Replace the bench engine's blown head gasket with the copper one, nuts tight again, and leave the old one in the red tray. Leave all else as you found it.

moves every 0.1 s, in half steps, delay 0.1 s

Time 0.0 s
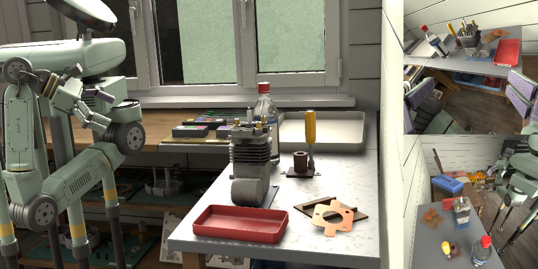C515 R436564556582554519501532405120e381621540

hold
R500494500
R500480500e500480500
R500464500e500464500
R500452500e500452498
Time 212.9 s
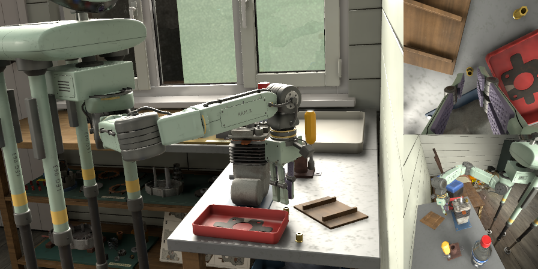C515 R544620535499600500424499435023e462565497

hold
hold
hold
R498504500500518498500
R498508500500538498500
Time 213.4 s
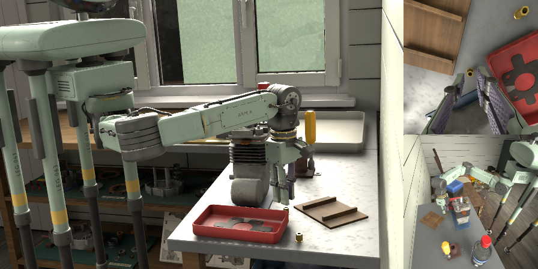C515 R544621536500600500424500435023e463566497

R500514498500554500500e498494500
R500516498502566500500e498494500
R500518498502576500500e498496500
R500520498500580500500e500500500
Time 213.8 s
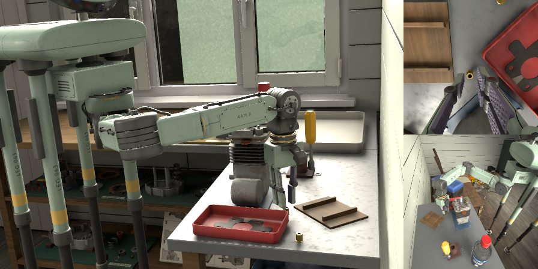C515 R544623535500600500406500466023e462565497

R500520500500574500500e500498500
R500516500500564500500
R498512498500550500500
R500508500500534500500
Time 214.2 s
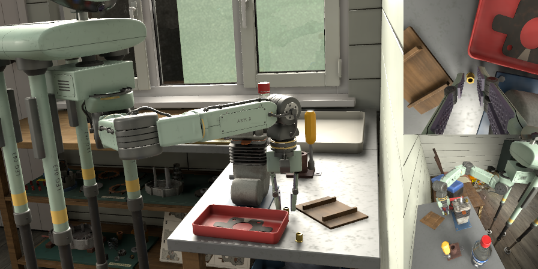C515 R544627535500600500402500519023e462565497

R500504500500518500500
hold
hold
hold
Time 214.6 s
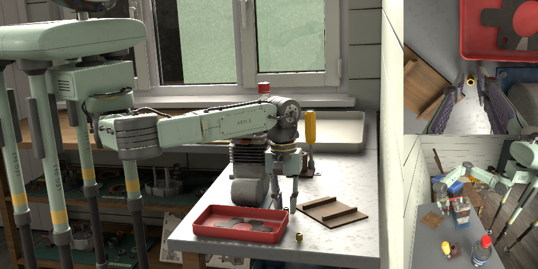C515 R544628535500600500406500534023e462565497

R500500500500500500485
hold
hold
hold
hold
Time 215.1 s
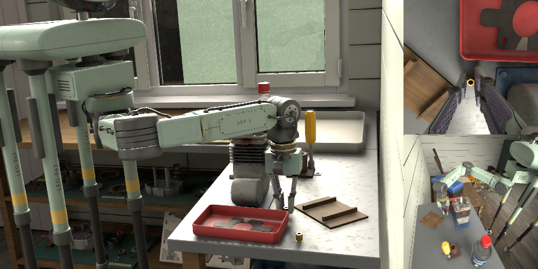C515 R544628535500600500406500534013e462565497

hold
R500490500
R500472500
R500448500500488500500e497472505
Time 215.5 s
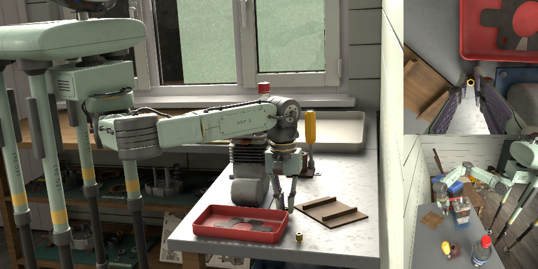C515 R544627535500600500406500534012e462565497

R500426502500468500500e497464507
R499408504500448500500e499464508
R499392508500430500500e506464511
R498388514500420502500e512464514
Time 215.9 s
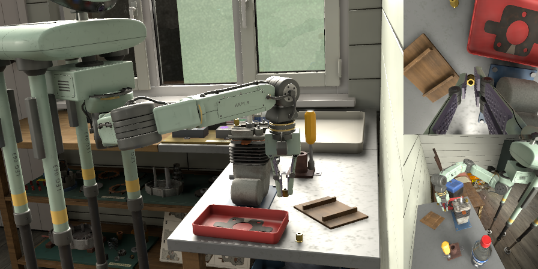C515 R544613535501600500401501513012e461559498

R497382523500410502500e519466517
R495386531500402500500e523466521
R494394541500396500500e528472522
R494408552498394500500e528466526
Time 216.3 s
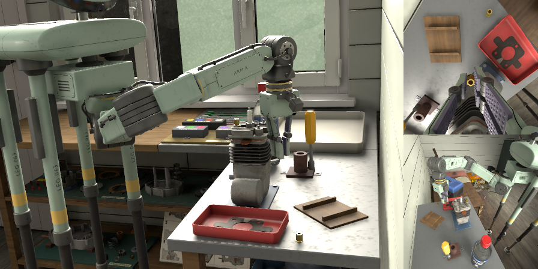C515 R543586541501600500417501444012e466550503

R491420562498392500500e527458530
R491438570500394500500e531470528
R490454578500392502500e542492526
R489472585500398502500e550506525
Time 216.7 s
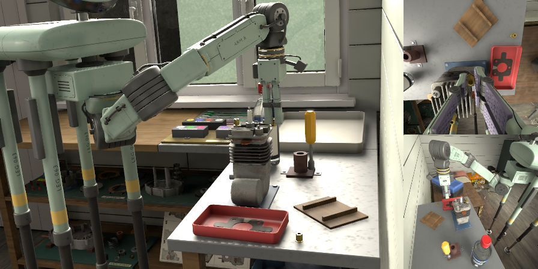C515 R540570554501600500480500402012e472544509

R488488591500408500500e551510527
R488502581500422500500e546516521
R491516560500434500500e539524516
R495524535502456502500e521520505
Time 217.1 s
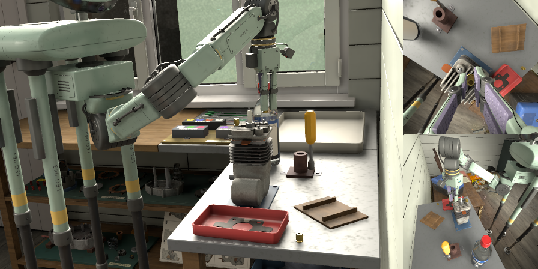C515 R538568570501600499537499407012e480546513

R498526514502480502500e502508498
R499518504e493498495
R500510498500500500500
hold
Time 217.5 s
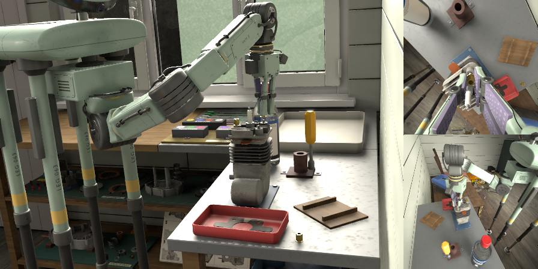C515 R537573575500600500555500417012e482548513

R500500500
hold
R500500500
R500504500
R500508500
